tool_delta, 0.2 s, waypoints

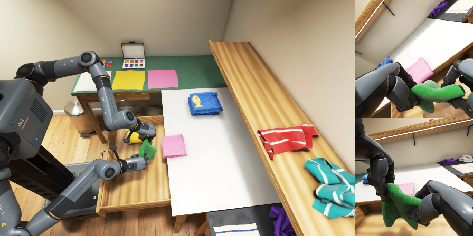R -138 838 427, 14 70 71, 99 -3 -16, 3, tips 16 31 124, 24 52 125, 6 49 125, -14 43 56. L -115 792 497, -8 99 8, -98 -6 -21, 7, tips 13 -22 124, 23 -45 123, 6 -46 123, -14 -43 56. Base. Camera 1721, 4 77 64, 100 -5 0

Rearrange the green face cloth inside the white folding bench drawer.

R490512492504493495497t506542480i498479490m500480487r500500500 L512496504502509501493t508456483i498517491m500516489r500501501 B500500500
